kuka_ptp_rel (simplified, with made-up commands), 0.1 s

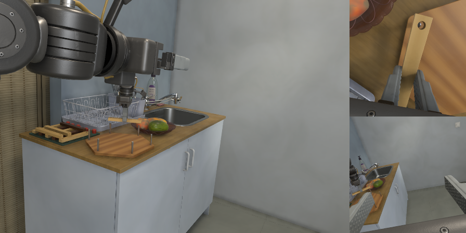R joints 97 70 -107 111 5 18 -93, 590 -252 1287, 52 85 -9, 85 -52 0, 110. L joints 85 60 -107 64 -69 7 -89, 506 599 950, 0 0 -100, -9 -100 0, 20. Torso joints 858. Base. Camera 568 -764 1311, 13 96 -24, 99 -11 9

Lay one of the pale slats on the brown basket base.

R: PTP_REL {A1 -0.04, A2 0.00, A3 -0.01, A4 -0.10, A5 0.04, A6 0.10, A7 0.01}
L: PTP_REL {A1 -0.04, A2 0.02, A3 0.02, A4 0.15, A5 0.02, A6 -0.09, A7 0.12}
L: GRIP(0.0)
